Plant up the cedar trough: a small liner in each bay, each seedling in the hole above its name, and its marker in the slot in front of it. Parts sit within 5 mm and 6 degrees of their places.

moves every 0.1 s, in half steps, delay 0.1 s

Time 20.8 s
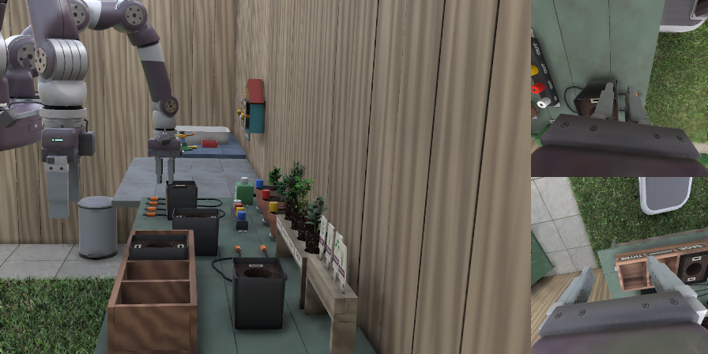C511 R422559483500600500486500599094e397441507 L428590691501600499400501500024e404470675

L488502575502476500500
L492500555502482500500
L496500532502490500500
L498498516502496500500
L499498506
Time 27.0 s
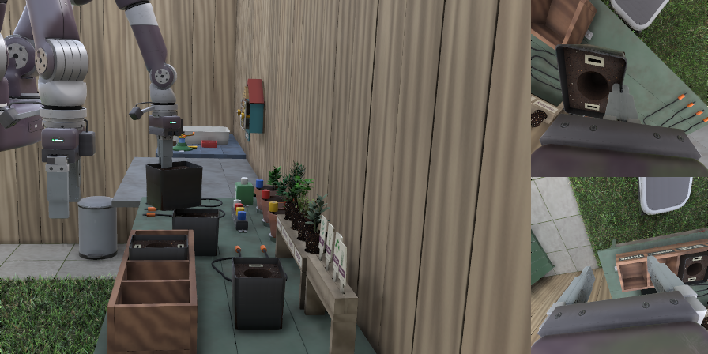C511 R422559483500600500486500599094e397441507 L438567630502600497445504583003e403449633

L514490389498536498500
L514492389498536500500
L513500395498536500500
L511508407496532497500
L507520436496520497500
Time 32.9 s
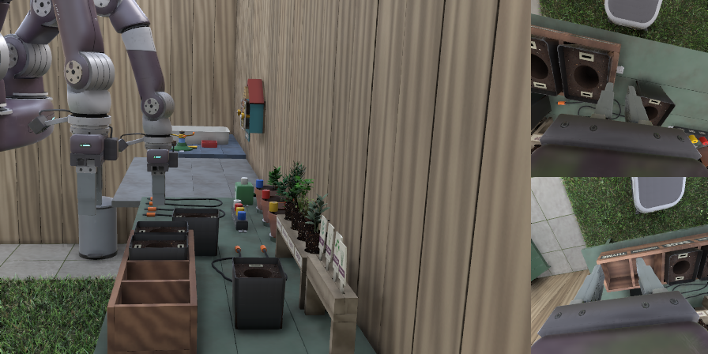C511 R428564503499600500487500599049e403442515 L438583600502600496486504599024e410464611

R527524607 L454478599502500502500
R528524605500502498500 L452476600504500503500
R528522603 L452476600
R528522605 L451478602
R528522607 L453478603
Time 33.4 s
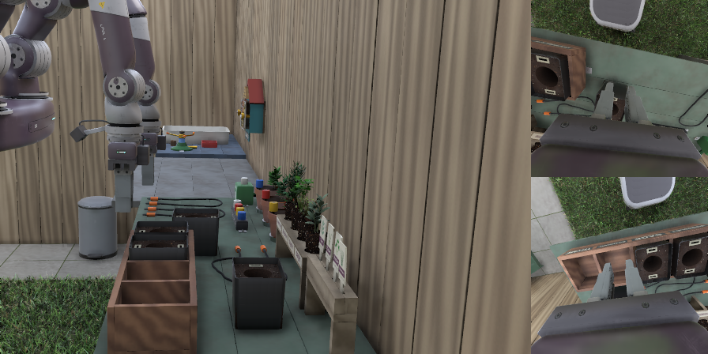C511 R436571531500600499488501599024e413447532 L426577626501600496486504599024e405454628

R529524607502502500500 L453478603504500501500
R530524605 L451478602
R530524605 L451478602e470480569
R530522605 L451478602504500503500e468480568
R530522605502502498500 L452478600e465484564
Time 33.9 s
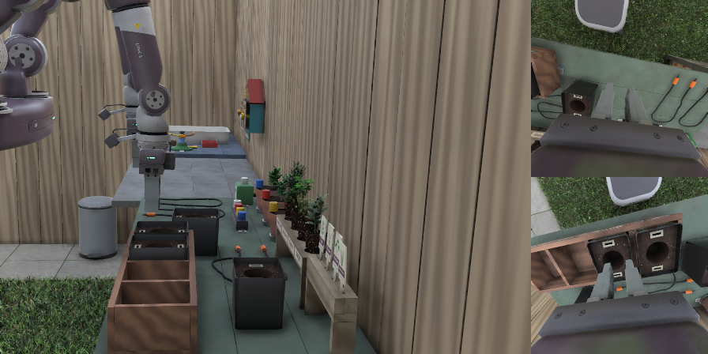C511 R446578562500600499489501599024e421456556 L413570656501600497486503599024e393446651

R528524605 L452478600e459486559
R530524605 L452478600504500503500e458486557
R530522603 L451476602
R530522603502502498500 L452476600
R530522603 L454476599504500503500
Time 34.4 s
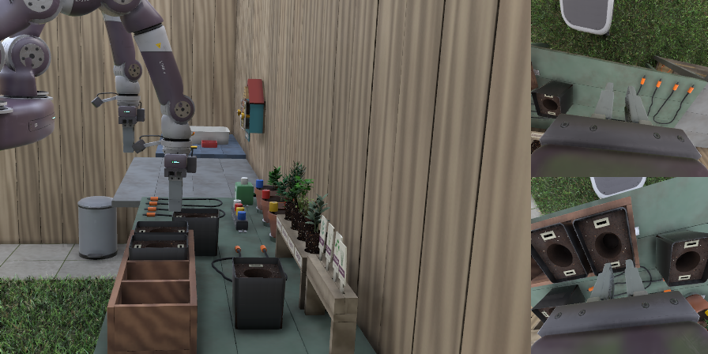C511 R453584587500600499490501600024e422465571 L403565680501600498486502599024e384443663

R529522597 L454478595
R526520588 L458478587504500503500
R521516570502502498500 L466482568
R515510551 L475486549
R508506529 L484492528
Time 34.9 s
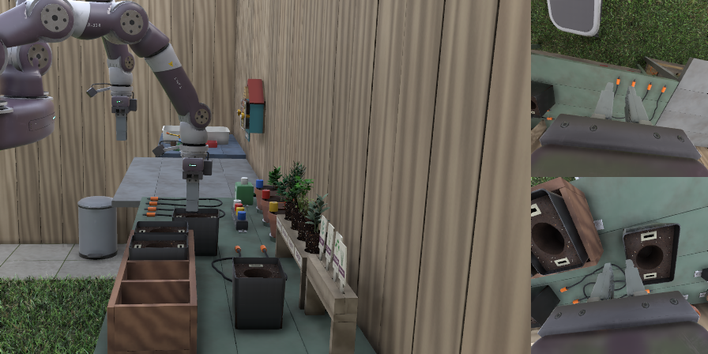C511 R461590612500600499492501600024e422481585 L392560704500600499487501599024e373442674

R504502513 L492494513
L495496505
R500498500
hold
hold
hold
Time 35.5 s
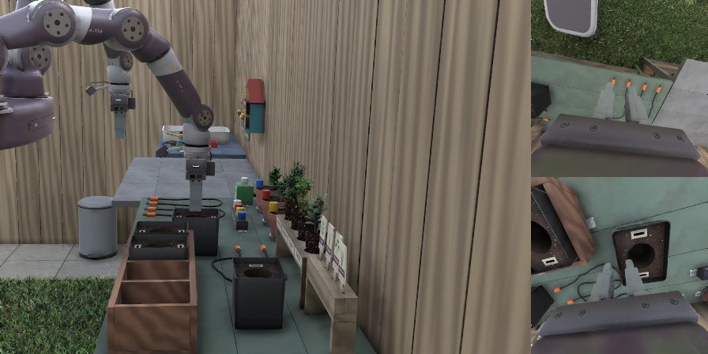C511 R462591614501600500492500600024e422483586 L391559706500600499486501599024e372442675

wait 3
L499498496
R499498496 L499498494
R499498494
L499498496
hold
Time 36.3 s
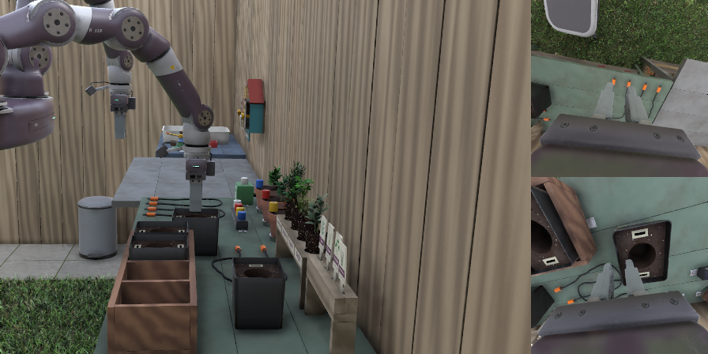C511 R462591613501600500492500600024e422482586 L391559705500600499486500599024e372442675

hold
R499512496
R499526496502500502500
R499530496
R501528496
R499520496
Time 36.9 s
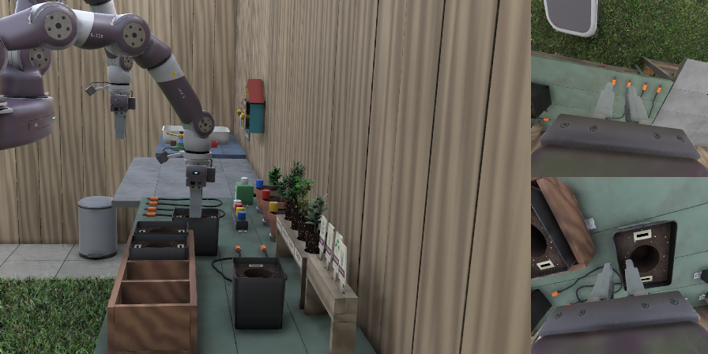C511 R462595613499600500492500600024e423486586 L391559705500600499486501599024e373442675

R498510498
hold
hold
R498498498500500500495
hold
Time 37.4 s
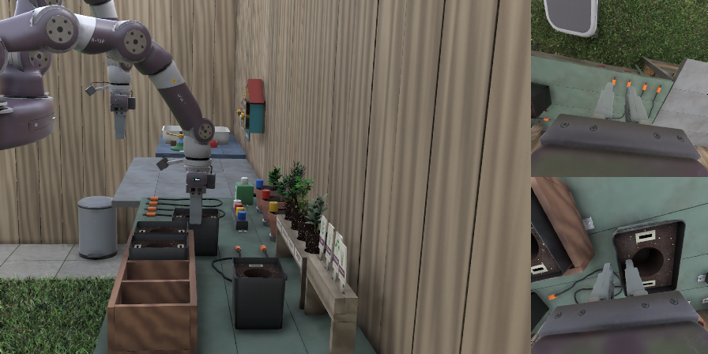C511 R462599613500600500492500600024e424489586 L391559705500600499486501599024e372442675

R498498498500500500495
hold
R498498498500500500496
hold
R498498498500500498497
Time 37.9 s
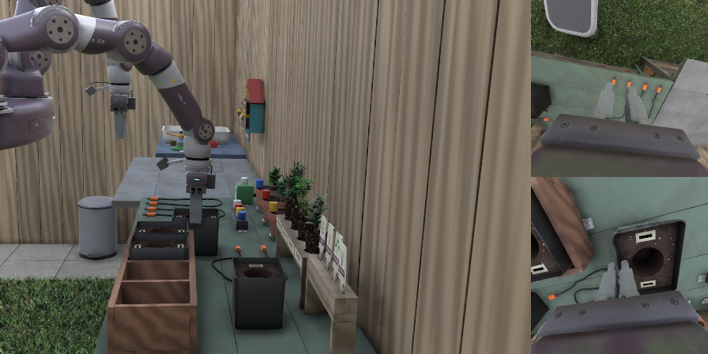C511 R462599613499600500492500600010e424489586 L391559705500600499486501599024e373442675

hold
R498498498500500500497
hold
hold
R498482498502500500505
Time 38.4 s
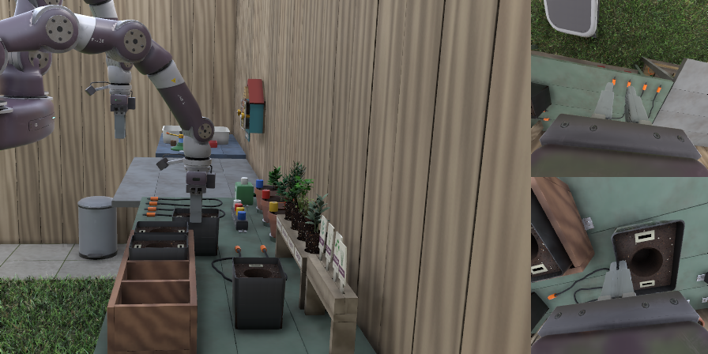C511 R462599613500600501492499600003e424489586 L391559705500600499486501599024e373442675

R498462498504500503500
R500434500
R498412498
R498394498502500498500
R499390494
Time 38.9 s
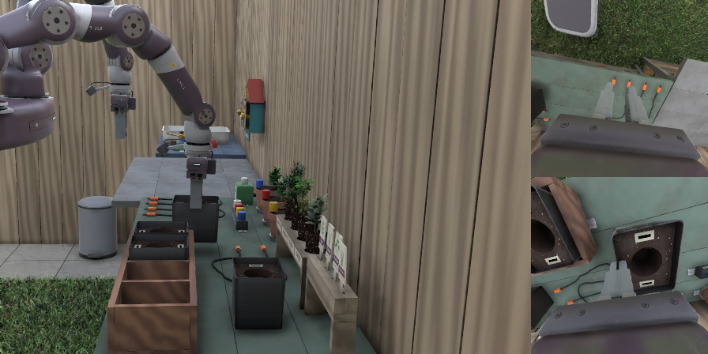C511 R462587612499600502492498600003e422479584 L392559705500600499486501599024e372442675

R500402474
R497420451502500500500
R495450423
R494474400500498500500
R493490390
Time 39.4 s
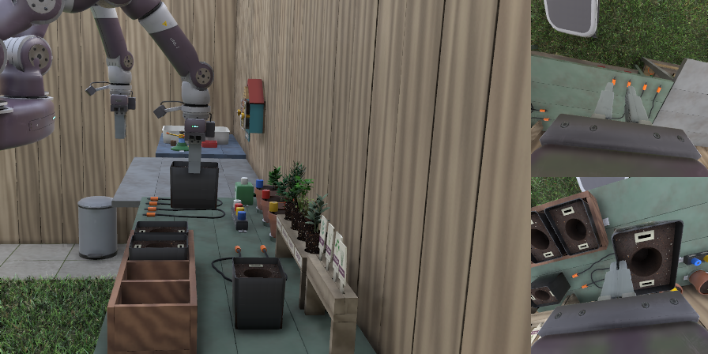C511 R461565603499600503492497600003e418459575 L391559705500600499486501599024e373442675

R493494390
R493496390502498500500
R491498390
R491498390
R491496388
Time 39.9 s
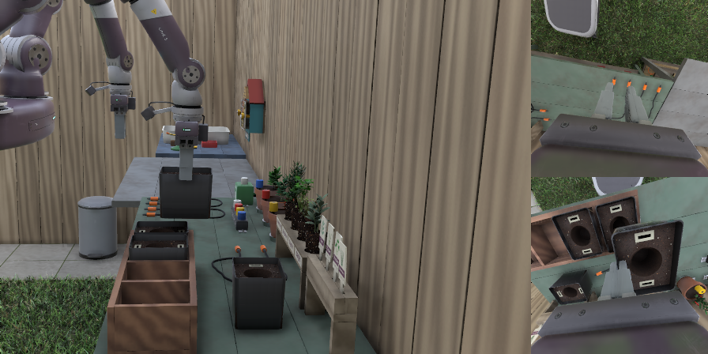C511 R459564571499600503490497599003e419451556 L391559705500600499486501599024e372442675

R493496388500498500500
R493498388
R493498390
R491498390500498500500
R491496390
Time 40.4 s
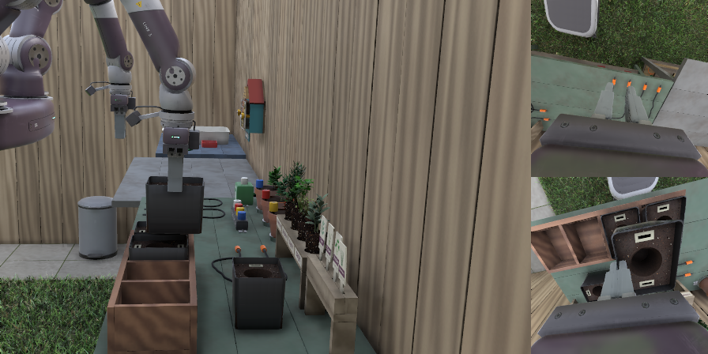C511 R457564544499600503489497599003e419449542 L391559705500600499486501599024e373442675

R493498390500498498500
R494506398
R492514410
R495524437500500500500
R497530465
